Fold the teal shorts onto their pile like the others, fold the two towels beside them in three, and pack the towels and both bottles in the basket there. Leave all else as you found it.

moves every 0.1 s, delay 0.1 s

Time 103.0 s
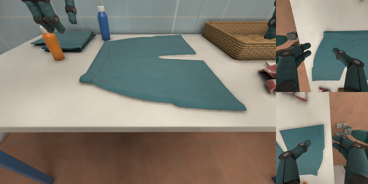C542 R563517301500600500495500400057t500462645i512535647m488535647e623452258 L456516326500600500505500600057t500537646i512463647m488463647e405435276 E500542

R500536502500495500500t500507499i500495499m500495499 L500538504t500491498i500507499m500507499
R500540502t500502500i500499500m500499500 L500541503t500499500i500502500m500502500
R500536501t500504500i500496500m500496500 L499535503t500501500
R500526501501500500500t500499501i500501501m500501501 L500525502
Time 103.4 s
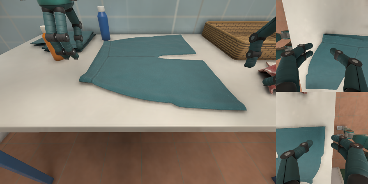C542 R563535302500600499501499400049t500467645i512532646m488532646e622462260 L456535327501600499499501600048t500532645i512467647m488467647e407446280 E500542

R500513500i500501500m500501500 L500512501t500502500
L500504500
hold
R500500500
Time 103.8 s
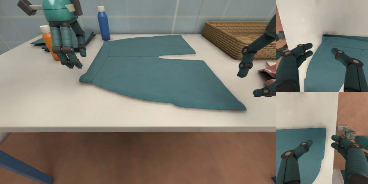C542 R563538302500600500501500400050t500466646i512533647m488533647e622463260 L456538328501600500499500600050t500534645i512467647m488467647e407448280 E500542

R500501500 L500501500
R500505501 L500505501
R500510501 L500510503500500501500
R499517501 L500517504
R499522501500500499500 L499521506
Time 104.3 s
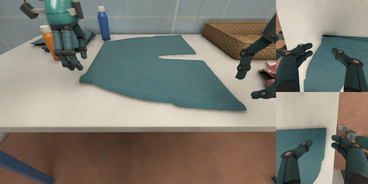C542 R563541302500600500501500400051t500466646i512533646m488533646e622466260 L456541328500600499499501600050t500534645i512467647m488467647e409451282 E500542

R499524501e495510505 L499523507501500500500
R499522502e496508504 L499522507
R499518501 L500518505
R500514501 L500514503
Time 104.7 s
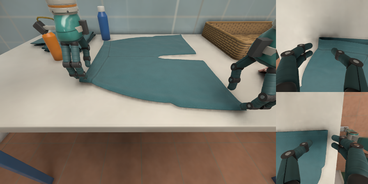C542 R562550303500600500501500400051t500466646i512533646m488533646e620469262 L456550331500600500499500600050t500534645i512467647m488467647e411456283 E500542

R500507500 L500507502
R500502500
hold
hold
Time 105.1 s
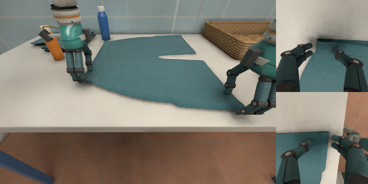C542 R562554303500600500501500400051t500466646i512533646m488533646e620471262 L456554332500600500499500600050t500534645i512467647m488467647e412459283 E500542

hold
R500501500 L500501500
R500503500 L500502500
R500504500 L500504500
R500503500 L500504500
R500503500 L500503500
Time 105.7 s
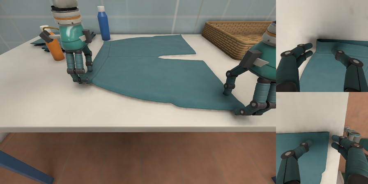C542 R562555303500600500501500400051t500466646i512533646m488533646e620472262 L456555332500600500499500600050t500534645i512467647m488467647e412459283 E500542

R500503500 L500503500
R500503500 L500504500
R500503500 L500504500
R500504500 L500503500
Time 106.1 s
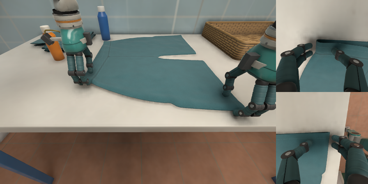C542 R562556303500600500501500400051t500466646i512533646m488533646e619473263 L456556332500600500499500600050t500534645i512467647m488467647e412460284 E500542

R500504499 L500503500
R500504499499500500500 L500504500
L500504500
L500503500
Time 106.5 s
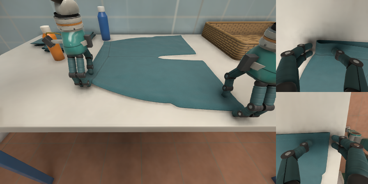C542 R562556303500600501501501400050t500466645i512533646m488533646e619473263 L456558332500600500499500600050t500534645i512467647m488467647e413461284 E500542

R500503499 L500504500
Rm500499501
hold
Lt500501501
hold
Rt500503500i500497500m500498500 Lt500499501i500503500m500503500
Rt500504500m500497500 L500503499t500497500
R500502500t500510498i500493499m500492499 L500502499t500491499i500507499m500507499
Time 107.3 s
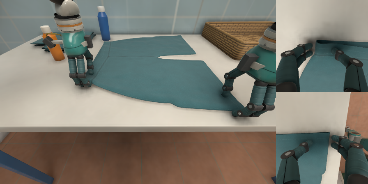C542 R562556303500600500501500400049t500466646i512532646m488533647e619473263 L456558332500600501499499600048t500533645i512469647m488468647e412461284 E500542

Rt500516497i500490498m500488498 Lt500486497i500510498m500510498
Rt500512497 Lt500488497
R501502499t500508499m500493499 Lt500492498i500506499m500506499
Rt500501501i500499501m500499501 Lt500499501i500501501m500501501
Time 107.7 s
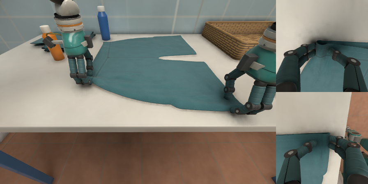C542 R562557303500600500501500400027t500478643i512523645m488522645e619473263 L456558332500600501499499600028t500522643i512478645m488477645e412461284 E500542

R501502499t500499501 L500502499t500501502
Rt500498501 Li500499501
R500503499 L500503500
R500504499 L500504500
Rt500498501 Lt500502501
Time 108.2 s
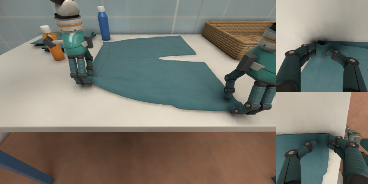C542 R562557303500600500501500400027t500478644i512523646m488521646e619473263 L456558332500600501499499600029t500522644i512477646m488476646e413461284 E500542

Ri500501501m500501501
Rm500502501 Lt500503501i500499500
R501503500t500497502m500501501 Lm500499500
Rt500501501i500498500m500499500 L500503499t500499501i500502500m500502500
Rt500504499i500496499m500496499 Lt500496499i500505499m500504499
Rt500503499 L500503500t500493499i500507499m500506499
R501503499t500503499 Lt500492498i500507498m500507498
Rt500507499i500495499m500495499 Lt500488496i500509497m500510497
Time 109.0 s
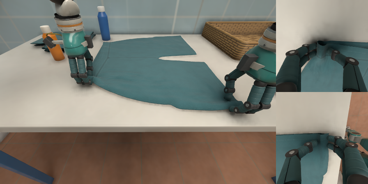C542 R562557304500600500501500400022t500479644i512520645m488518645e619473263 L456558332500600501499499600022t500519644i512481645m488479646e413461284 E500542

Rt500511497i500492498m500492498 L499502498t500487495i500510497m500511497
Rt500518493i500486495m500487495 Lt500487495i500510497m500510497
Rt500516494i500487496m500487496 L499502500t500492498i500506499m500507499
R500502499t500509497i500493498m500492498 Lt500497500i500503500m500504500
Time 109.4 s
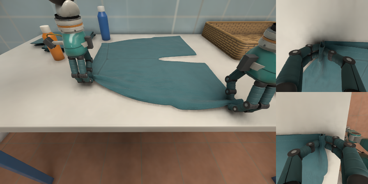C542 R562557303500600500501500400002t500491640i512510643m488510643e619473263 L456558332500600500499500600003t500509640i512489643m488488643e413462284 E500542

R500502500t500501501i500498500m500497500 L500503500t500500502i500501501m500501501
R500503500t500498502i500500501m500499500 Lt500501502i500500501m500500501
Rt500496503i500501502m500500501 Lt500503502i500499501m500499501
R500504500t500495504i500502502m500501502 Lt500503502m500499501
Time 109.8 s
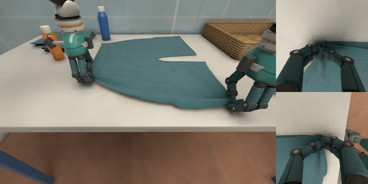C542 R562557303500600500501500400000t500493640i512510644m488510644e619473263 L456558332500600501499499600004t500509642i512488645m488487645e413462284 E500542

Rt500495503 Lt500504502i500499501
R500504500t500495502i500503501m500503501 L499505500m500499501
R500504500t500494503i500504502m500504502 L499504500t500505503i500500501m500501501
R500503500t500498502i500501501m500502501 Lt500501502i500502500m500501500
Rt500502500i500498500m500498500 Lt500496499i500506498m500506498
Rt500507498i500495499m500495499 Lt500492497i500509497m500509497
R500503500t500508497i500493498m500493498 L499503500t500490496i500510496m500510496
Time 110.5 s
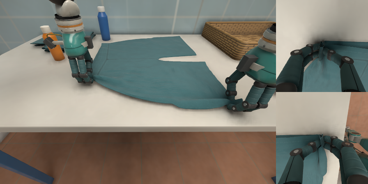C542 R562557303500600500501500400003t500490643i512511645m488510645e619473263 L456558332500600501499499600004t500509642i512489645m488488645e413462284 E500542

Rt500513494i500490496m500489496 Lt500487494i500512495m500513495
Rt500515493i500487495m500487495 Lt500484492i500514494m500515494
R501502500t500518491i500485493m500485493 Lt500482491i500516493m500516493
Rt500518490i500485493m500484493 Lt500482490m500517492
Rt500518490i500484493 Lt500482490i500517492
R500503500
Lt500482490
L500504500
hold
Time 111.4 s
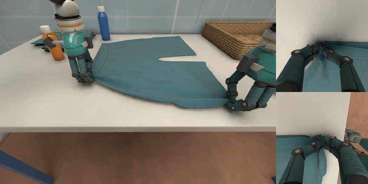C542 R562557303500600500501500400000t500493642i512508645m488507645e619473263 L456558332500600501499499600001t500508642i512490645m488489645e413462284 E500542

L499504499
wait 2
R500498500 L499501498
R500492499 L499497496
R500484499m500484492 L499493494
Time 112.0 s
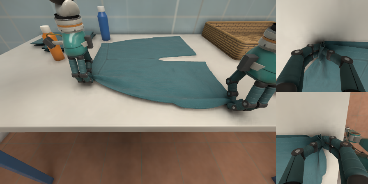C542 R562556303500600500501500400000t500493642i512508645m488507645e619473263 L456558331500600500499500600001t500508642i512490645m488489645e412461284 E500542

R501478497t500519490i500484492 L499488492
R500476496 L499487490
R500477495 L499488489499499500500
R500479494 L499489488
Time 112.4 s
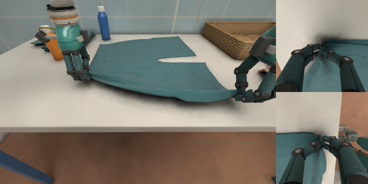C542 R562545301500600500501500400000t500494643i512508645m488507645e621467261 L456552327500600500498500600001t500508642i512490645m488489645e409456282 E500542

R500479492m500483492 L500490487
R500479489 L500490486
R500479488 L500489485
R500480488t500519489 L499490483
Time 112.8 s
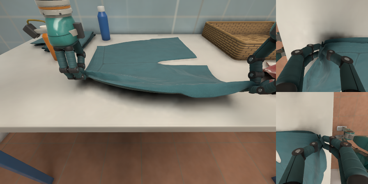C542 R562536297500600500501500400000t500494643i512508645m488507645e624462258 L456547321500600500498500600001t500508642i512490645m488489645e405452280 E500542

R500480487 L499491482
R500481486 L500491482
R500481485500500501500 L500491482
R500482485 L499491482
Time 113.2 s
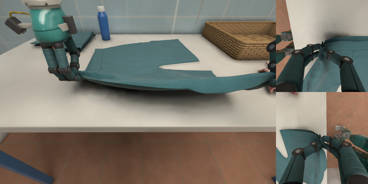C542 R563527291500600500501500400000t500494643i512508645m488507645e626457254 L456543313500600500498500600001t500508642i512490645m488489645e402447277 E500542

R500483484 L500491482
R500484484 L500491481499500501500
R500483484 L500491480
R500484483 L499492480
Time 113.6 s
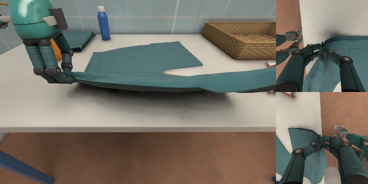C542 R563521285500600501501501400000t500494643i512508645m488507645e628453251 L456539306499600500498500600001t500508642i512490645m488489645e399445275 E500542

R500485482 L499492479
R499485481 L500492478e494490493
R500486481 L500493479e495490494
R500489485 L500494482
